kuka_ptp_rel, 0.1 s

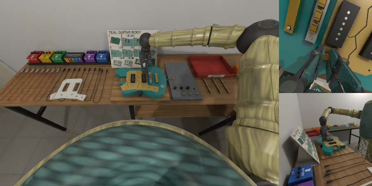R joints 103 22 70 98 -79 -74 -121, 735 41 88, 0 0 -100, -21 98 0, 15. Torso joints 647. Base. Head 7 55. Camera 122 8 635, 57 7 -82, 12 -99 0

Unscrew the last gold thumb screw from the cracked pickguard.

PTP_REL {A1 0.77, A2 -0.19, A3 -0.88, A4 -0.01, A5 0.72, A6 0.67, A7 10.61}
SET_torso({t1 -1.0})
